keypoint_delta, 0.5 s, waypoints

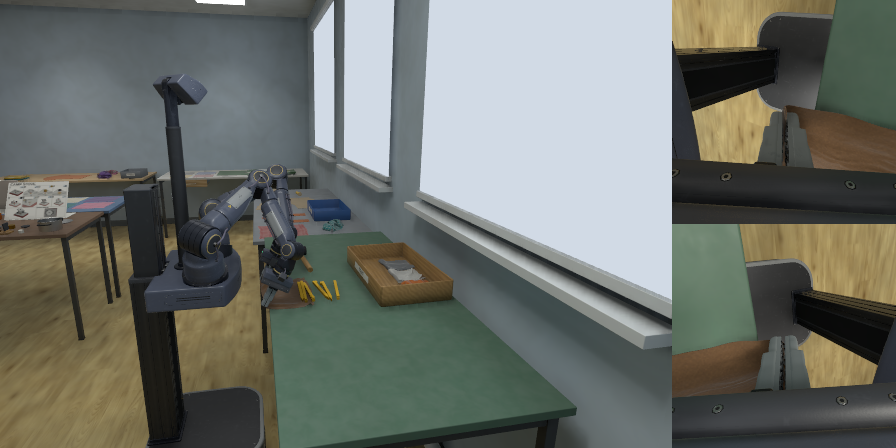R -263 661 1395, -46 88 -9, -86 -47 -17, 2. L -312 662 1636, -47 88 -9, 86 48 18, 3. Base. Camera 688, 0 25 97, 100 0 0

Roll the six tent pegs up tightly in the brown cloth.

R494497499517509503482490496 L494496499518510504485492498 B500500500
